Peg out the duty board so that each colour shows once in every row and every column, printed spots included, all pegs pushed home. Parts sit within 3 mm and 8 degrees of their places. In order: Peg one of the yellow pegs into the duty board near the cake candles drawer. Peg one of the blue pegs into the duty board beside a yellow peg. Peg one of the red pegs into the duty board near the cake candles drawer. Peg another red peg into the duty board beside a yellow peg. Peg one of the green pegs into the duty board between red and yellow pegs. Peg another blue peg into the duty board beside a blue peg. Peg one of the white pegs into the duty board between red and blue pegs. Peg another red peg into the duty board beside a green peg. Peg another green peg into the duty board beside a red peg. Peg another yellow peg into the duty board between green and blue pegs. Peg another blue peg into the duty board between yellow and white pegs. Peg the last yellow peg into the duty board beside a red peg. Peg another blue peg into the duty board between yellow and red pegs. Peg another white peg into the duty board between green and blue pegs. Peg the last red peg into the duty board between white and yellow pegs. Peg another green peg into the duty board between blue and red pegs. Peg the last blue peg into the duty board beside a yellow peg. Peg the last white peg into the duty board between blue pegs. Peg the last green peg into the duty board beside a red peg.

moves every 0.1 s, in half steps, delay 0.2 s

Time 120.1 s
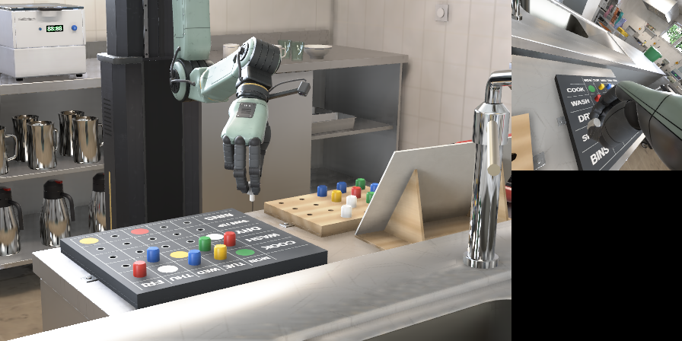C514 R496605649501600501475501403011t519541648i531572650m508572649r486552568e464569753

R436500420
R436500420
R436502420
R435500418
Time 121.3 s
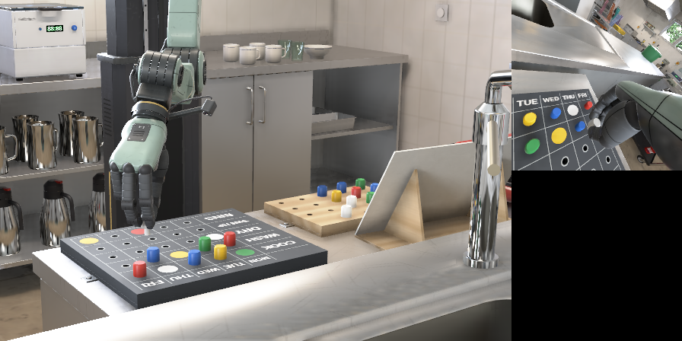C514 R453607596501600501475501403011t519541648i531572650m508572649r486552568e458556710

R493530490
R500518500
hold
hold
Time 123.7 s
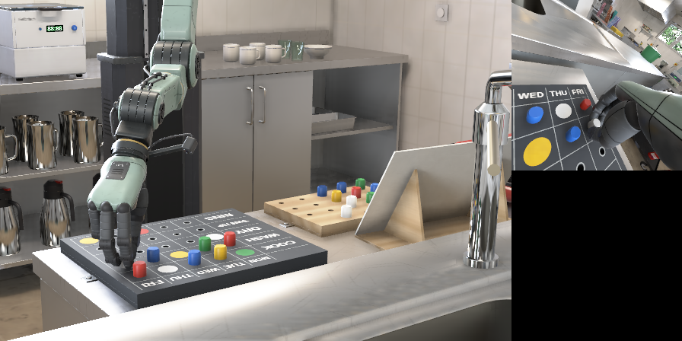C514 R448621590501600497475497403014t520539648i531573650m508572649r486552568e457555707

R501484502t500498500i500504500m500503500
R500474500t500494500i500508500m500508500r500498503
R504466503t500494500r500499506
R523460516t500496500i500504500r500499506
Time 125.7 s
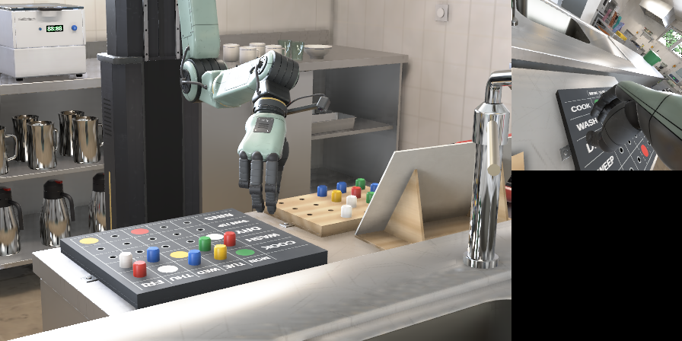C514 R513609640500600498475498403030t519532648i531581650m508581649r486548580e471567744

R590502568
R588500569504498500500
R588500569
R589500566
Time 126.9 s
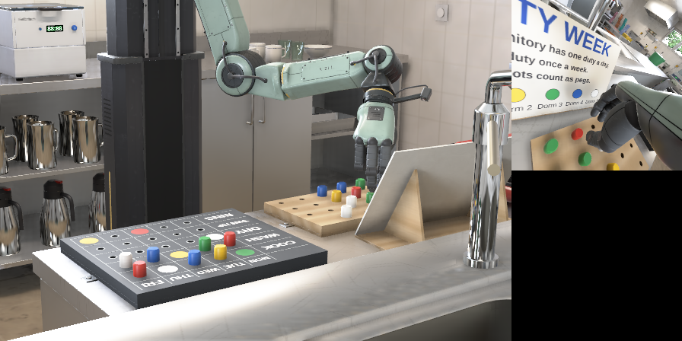C514 R569612683500600500475500403030t519532648i531581650m508581649r486548580e494563746

R501504502
hold
R500500500500500500500
R500502500
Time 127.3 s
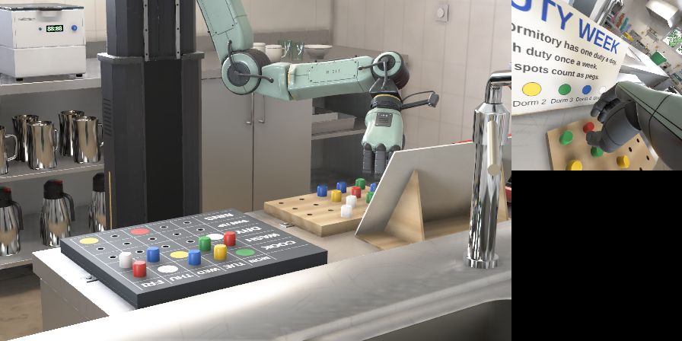C514 R571615685500600500475500403030t519532648i531581650m508581649r486548580e494563747

R500514500
R499524498i500499500
R499526498t500503500i500496500m500496500
R500522500
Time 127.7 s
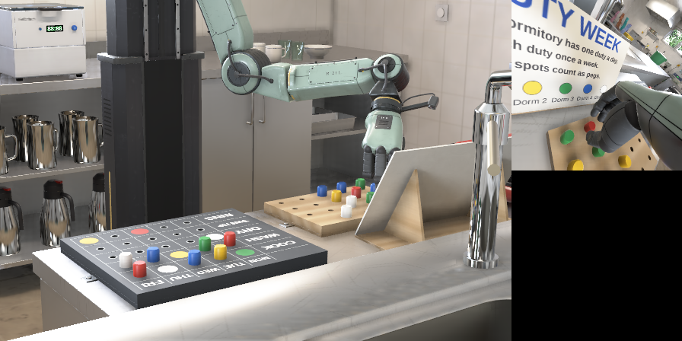C514 R571618685500600500475500403030t519532648i531581650m508581649r486548580e494563747

R500514500t500503500i500496500m500496500
Rt500503500i500496500m500496500
Ri500496500m500496500
Rt500503500i500496500m500496500
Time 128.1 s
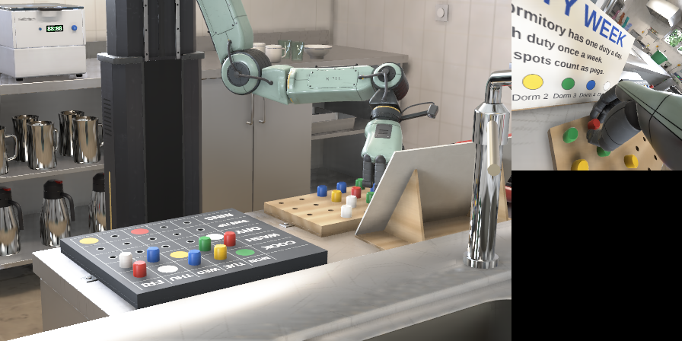C514 R571621685500600500475500403021t520535648i531576650m508576649r486548580e494563747

Rt500503500i500496500m500496500
Ri500496500m500496500
Rt500499500i499500500m500501500
Rt501508498i499497499m500498499r500500499
Rt501517495i499494497m499494497r500500496
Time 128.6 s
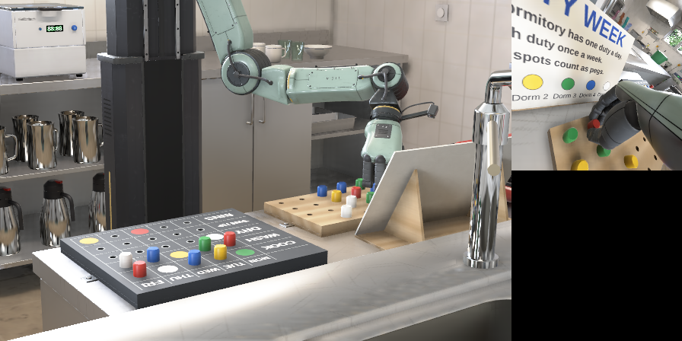C514 R571621685500600500475500403016t520537649i531572650m508572650r486548580e494563747

R500498500t502519494i499491497m499492496
R500490500t501513496i499493498m499493497r500500496
R500482500i499492498r500500497
R500468500m500493498r500500497
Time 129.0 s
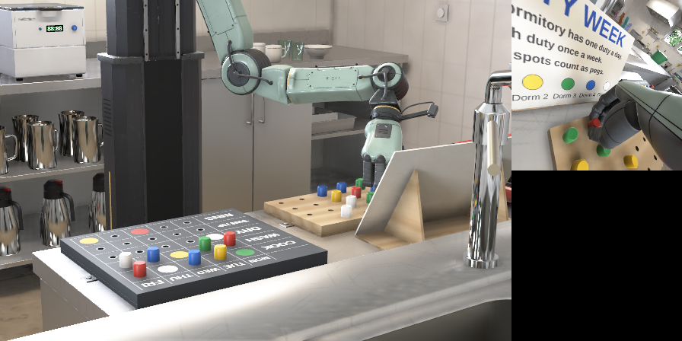C514 R571620685500600500475500403012t520540648i531572650m508571649r486548576e494563747

R497456499t501513496i498492497r500501497
R481450489r500501497
R462450476t502515496i498491497m500493497r500501497
R440462462t502518494m500492496r500501497
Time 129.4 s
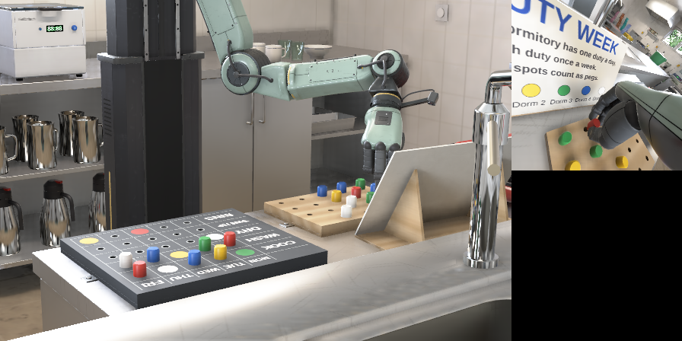C514 R569611684500600500475500403012t519540648i531571650m508571649r486549572e493563747

R421478451t502520494i498489497m500491496
R414492445r500501498
R414498445i498489496r500502499
R414500445
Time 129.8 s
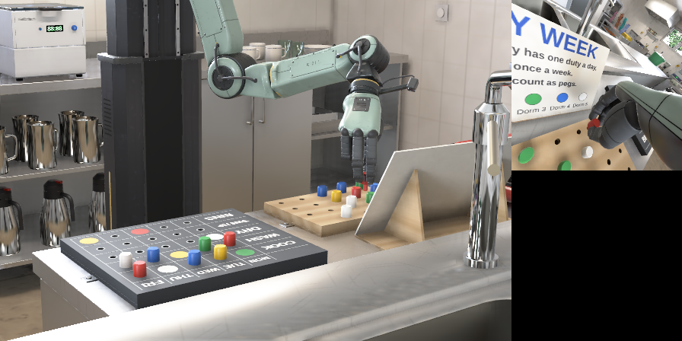C514 R553605674500600501475501403011t519540648i531571650m508571649r486550568e484566746

R414500445
R414500445
R412500444
R413500446
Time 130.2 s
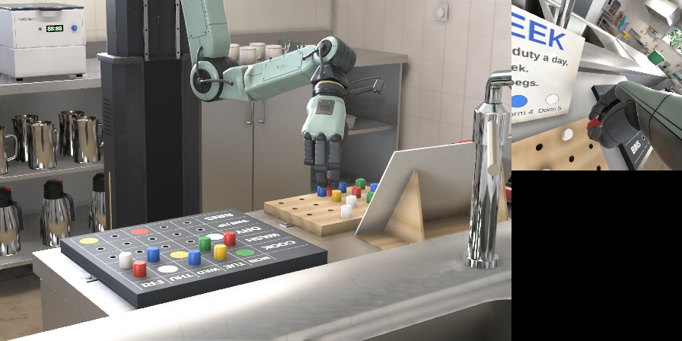C514 R534605661500600501475501403011t519540648i531571650m508571649r486552568e475567747

R414500445
R414500445
R413500446
R413500446
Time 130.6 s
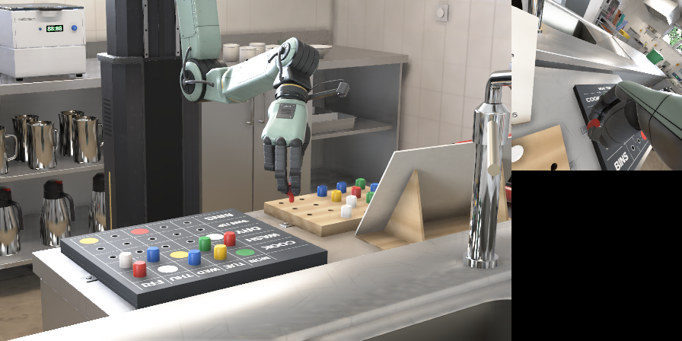C514 R515605649500600501475501403011t519540648i531571650m508571649r486552568e469568747

R414500445
R414500445
R414500445
R414504445
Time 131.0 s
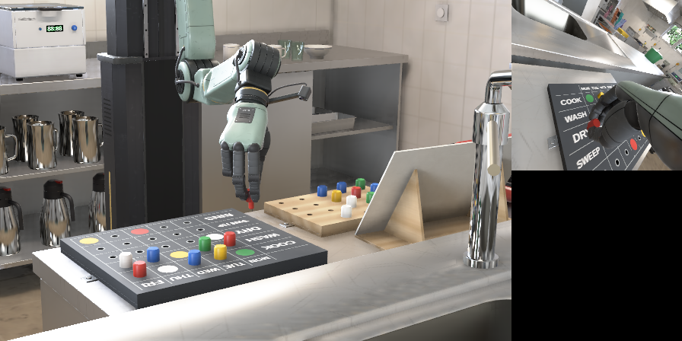C514 R495605637501600501475501403011t519540648i531571650m508571649r486552568e466568745

R417510446
R429522454
R445534464
R468536480
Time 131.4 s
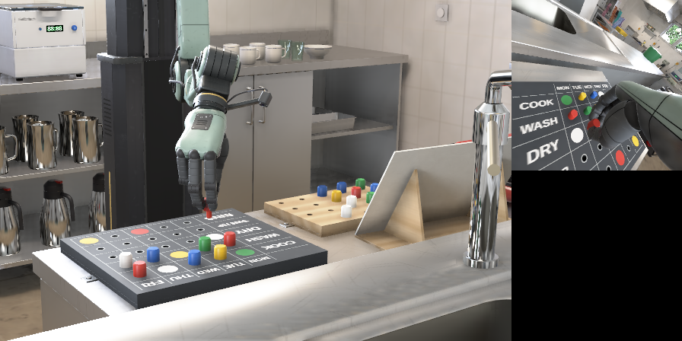C514 R477608626501600501475501403011t519540648i531571650m508571649r486552568e464567739

R488530494
R500516500
R503506501t503519493r500500499
hold
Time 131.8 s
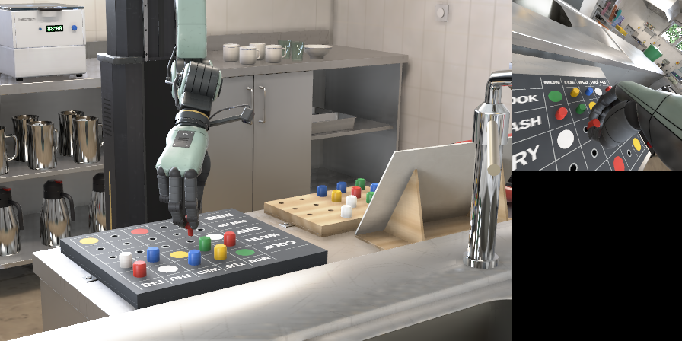C514 R472614623500600500475500403011t519540648i531571650m508571649r486552568e463567738

hold
R500504500
R500508500
R500514500
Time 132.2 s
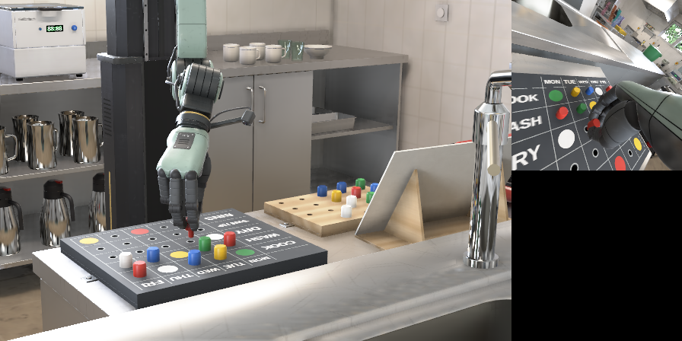C514 R473615623500600500475500403011t519540648i531571650m508571649r486552567e463567738

R500516500
R500512500
hold
hold
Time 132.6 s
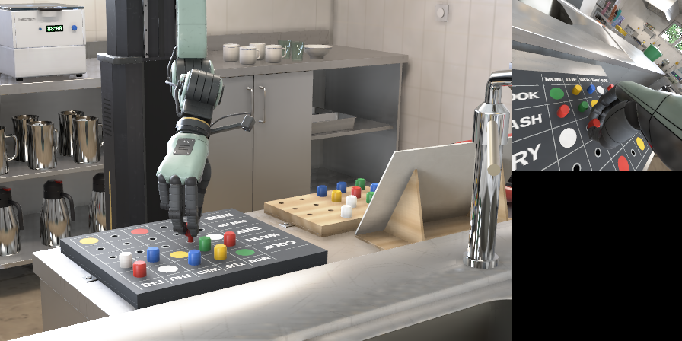C514 R473618623500600500475500403011t519540648i531571650m508571649r486552567e463567738

hold
R501508502
R500516500
R500518500
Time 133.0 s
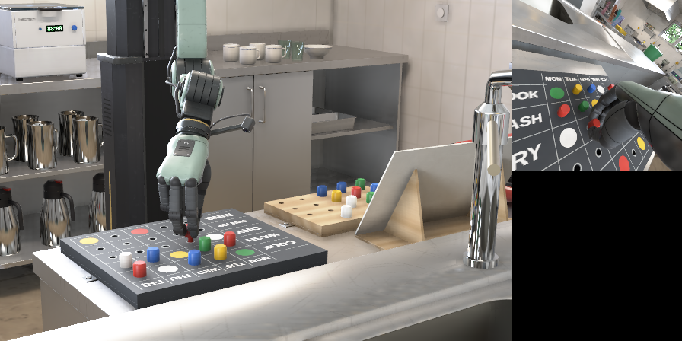C514 R473618623500600500475500403011t519540648i531571650m508571649r486552567e463567738

R500514500t503515496i498492497m499493497
R500504500t501505499i499497499m500498499
R501502502t500501500i500501500m500501500
R500500500t500500499i500501500
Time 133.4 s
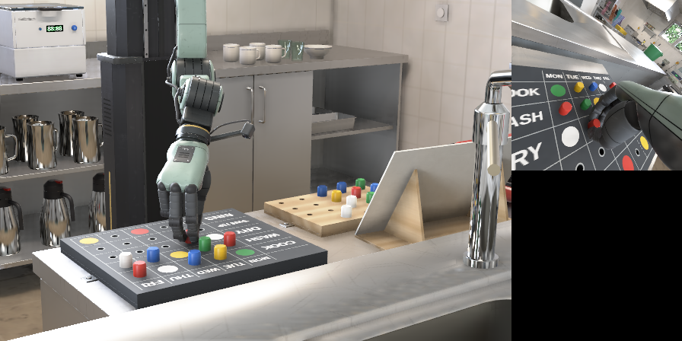C514 R473621623500600500475500403012t519539648i531571650m508571649r486552567e463567738

Rt500500499i500501500m500501500
R500494500t500499500i500501500m500501500
R500484500t500498500i500503500m500504500
R500472500t500493500i500509500m500509500r500498504
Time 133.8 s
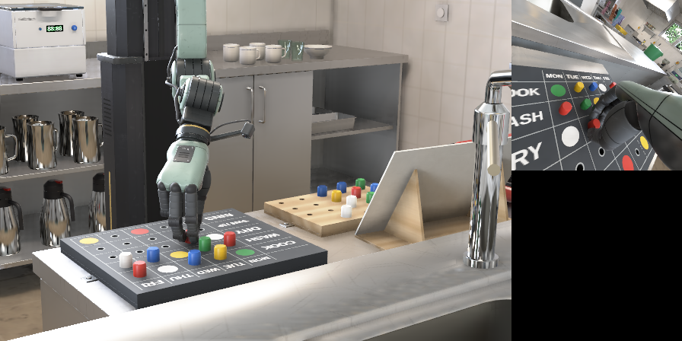C514 R473620623500600500475500403016t519538648i531573650m508573649r486552567e463567738

R504464503t500493500r500497507
R524460518t500496501i500505500m500505501r500497509
R546464536m500501501r500499507
R564476552i499499500r500500505
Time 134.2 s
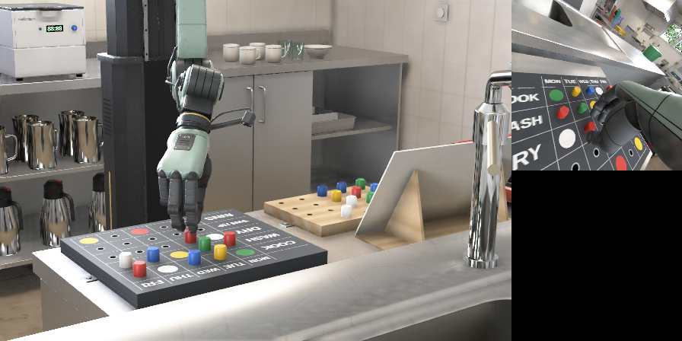C514 R475613625500600500475500403031t519531648i531581650m508581649r487549574e464567739

R578488563r500500503
R585498568r500500502
R585502568
R584502566
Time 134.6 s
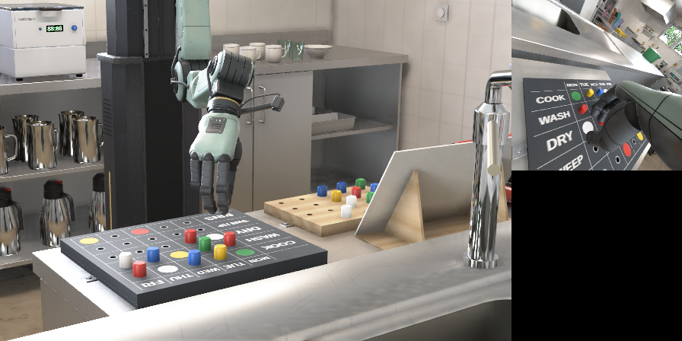C514 R491609638500600500475499403030t519531649i530580650m508581650r487548579e465568747

R585500568
R585500568
R585502568
R585502568
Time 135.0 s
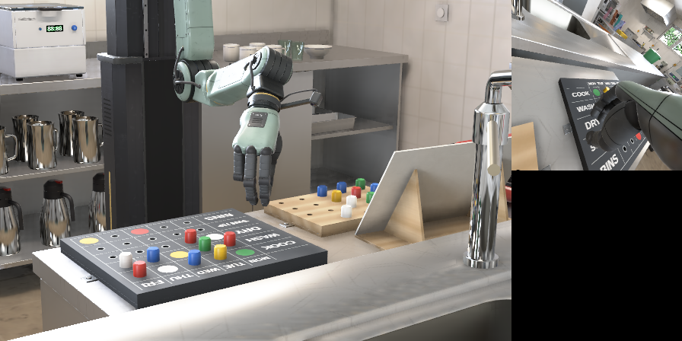C514 R510609653499600499475499403030t519531649i530580650m508581650r486549579e465569753

R587502567
R587500567
R585500568
R586502570
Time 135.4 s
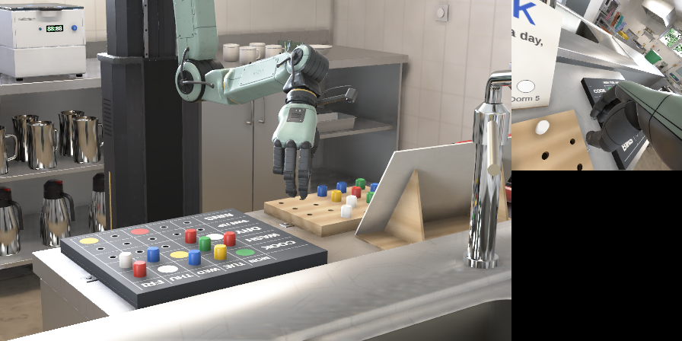C514 R529609668500600499475499403030t519531649i530580650m508581650r486549579e468569753

R588502569
R587502567
R586502565
R579510560
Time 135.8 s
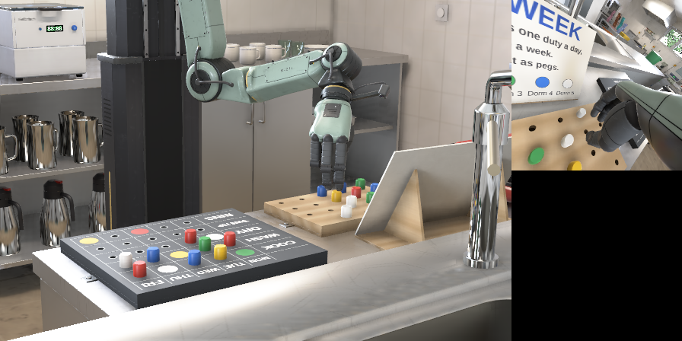C514 R548609683500600499475499403030t519531649i530580650m508581650r486549579e476568752

R567518552
R546524536
R524524518
R508514507
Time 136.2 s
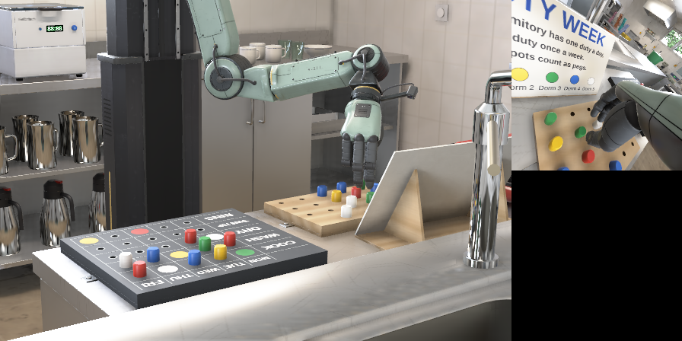C514 R563613694499600499475499403030t519531649i530580650m508581650r486549579e485566752

R503504501
hold
hold
R500512500
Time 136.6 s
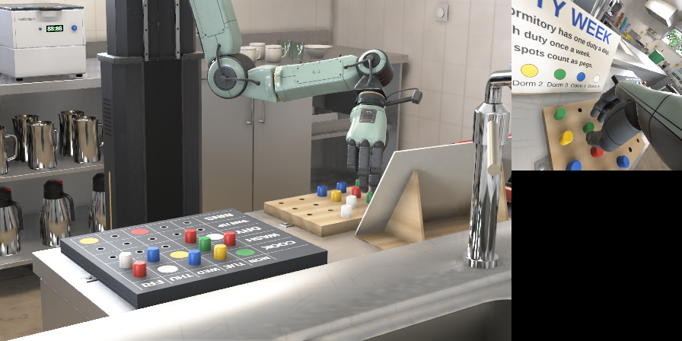C514 R564615695500600500475500403030t519531649i530580650m508581650r486549579e486566752

R500526500t501502500i500499500m500498500
R500528500t501506500i500495500m500494500
R500522500
R500512500t500505500i500495500m500494500
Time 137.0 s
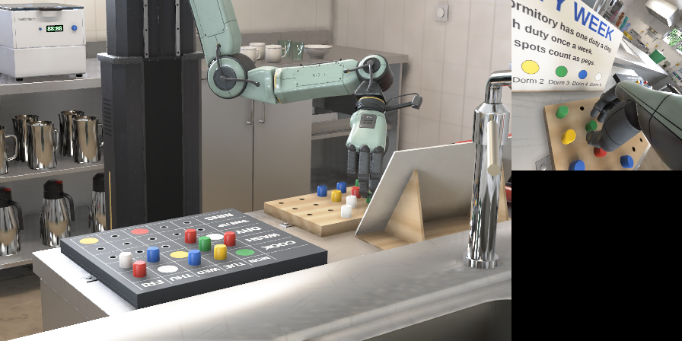C514 R564619695500600500475500403026t520533649i530579650m508579650r486549579e486566752

Rt500501500i500499500m500499500
Rt500506498i500497499m500496498r500500499
Rt501515496i499493498m500493497r500500496
Rt502522493i499489497m499489496
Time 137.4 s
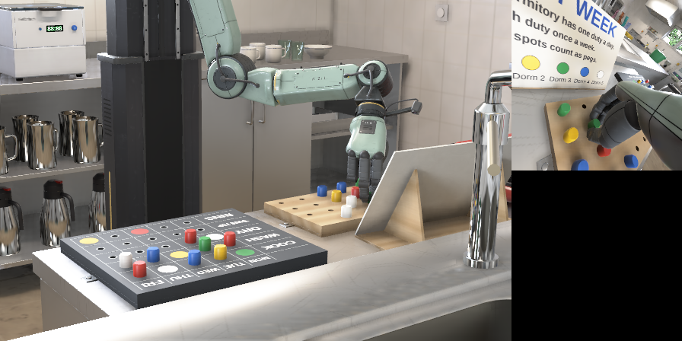C514 R564621695500600500475500403017t520538649i530574650m508574650r486549579e485566752

Rm499489496r500500496
R500492500r500500497
R500482500t501519493i498489496r500500497
R500468500r500501497
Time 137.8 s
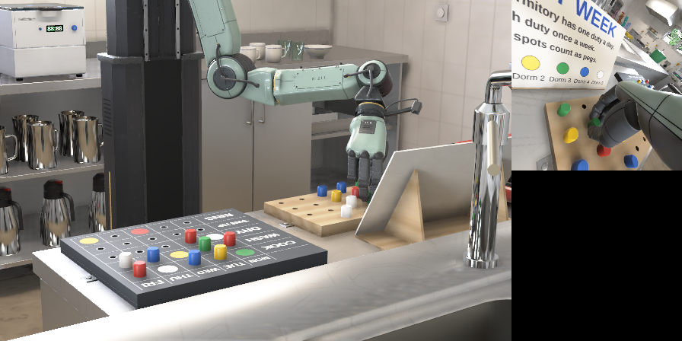C514 R564620695500600500475500403011t520542648i531573650m507572649r487549574e485566752

R496456497r500501497
R482450486
R465450472r500501497
R444462456
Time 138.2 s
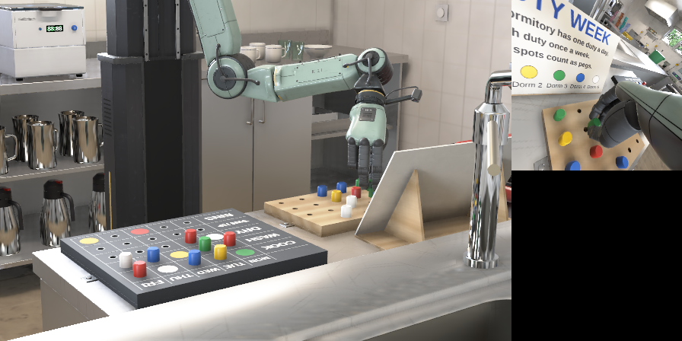C514 R562611694500600500475500403011t520542648i531572649m507572649r486550571e485566752

R426478442
R419492437r500501498
R419498437
R419500437
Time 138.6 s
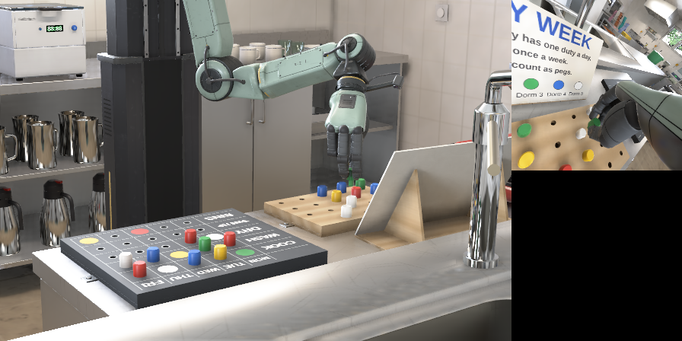C514 R547605682500600501475501403011t520542648i531572649m507572649r486551568e476568751

R418500435
R419502437
R419502437
R419500437
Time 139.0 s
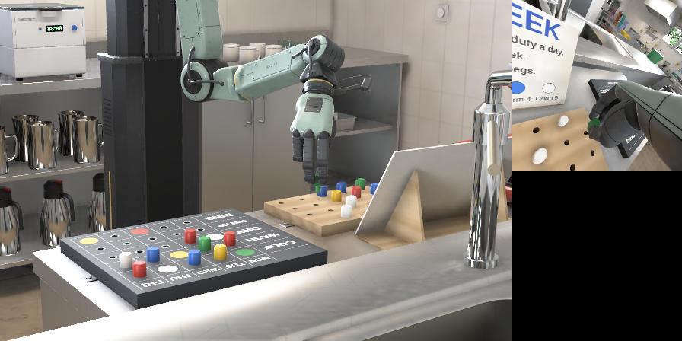C514 R529605668500600501475501403011t520542648i531572649m507572649r486551567e469569752

R418500435
R418500435
R419500437
R419500437
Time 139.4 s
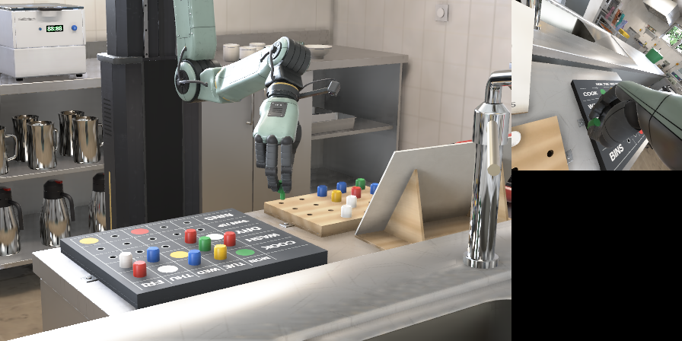C514 R511605653500600501475501403011t520542648i531572649m507572649r486551567e466569752

R419502437
R418500435
R418500435
R418500435
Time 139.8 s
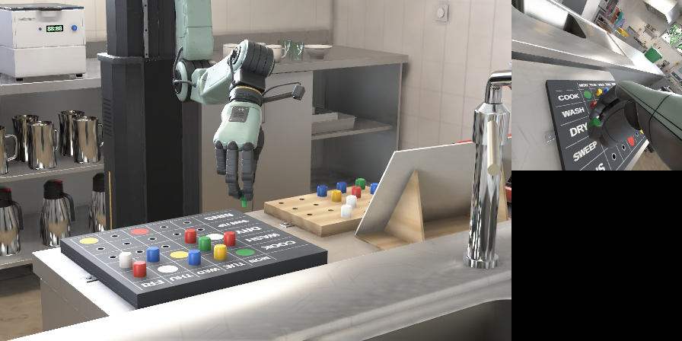C514 R492605639501600501475501403011t520542648i531572649m507572649r486551567e465568747

R420500434
R421504436
R422510437
R431522444
